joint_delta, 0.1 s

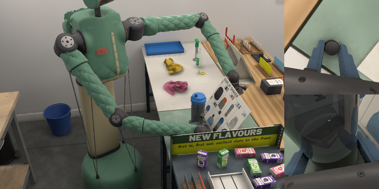R joints 42 -11 -55 53 -82 94 -95, 625 374 830, -76 55 -34, 59 81 0, 78. L joints 71 86 -106 95 -101 36 14, 624 741 819, 33 -1 -94, -2 -100 0, 26. Torso joints 793. Base. Camera 1849 -757 2074, -73 43 -53, 53 85 -4

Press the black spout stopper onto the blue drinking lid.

R500500500501499499500494 L510515515517499526497488
